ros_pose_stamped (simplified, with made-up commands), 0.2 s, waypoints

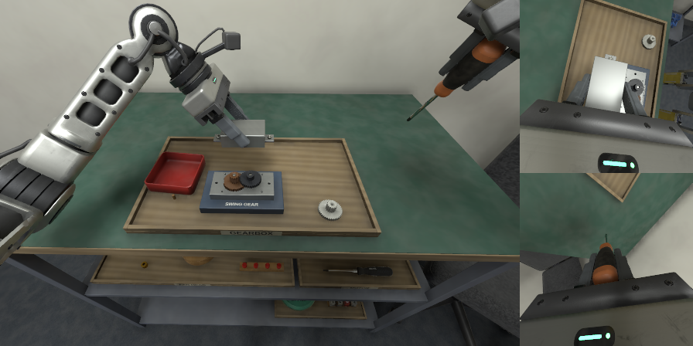R 472 -275 239, 49 -6 -87, 62 73 30, 29. L 487 57 112, 1 -59 -81, -100 -4 1, 55. Base. Head 3 46. Camera 120 4 376, 69 4 -72, 6 -100 0
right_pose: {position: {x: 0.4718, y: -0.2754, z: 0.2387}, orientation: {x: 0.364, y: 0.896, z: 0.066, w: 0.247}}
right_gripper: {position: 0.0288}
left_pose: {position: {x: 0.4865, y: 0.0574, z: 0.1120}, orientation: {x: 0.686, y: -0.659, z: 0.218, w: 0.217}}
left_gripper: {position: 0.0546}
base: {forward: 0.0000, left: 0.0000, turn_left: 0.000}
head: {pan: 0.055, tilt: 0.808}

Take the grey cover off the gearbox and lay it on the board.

right_pose: {position: {x: 0.4716, y: -0.2752, z: 0.2390}, orientation: {x: 0.364, y: 0.896, z: 0.066, w: 0.247}}
right_gripper: {position: 0.0188}
left_pose: {position: {x: 0.5107, y: 0.0585, z: 0.0874}, orientation: {x: 0.687, y: -0.658, z: 0.221, w: 0.214}}
left_gripper: {position: 0.0446}
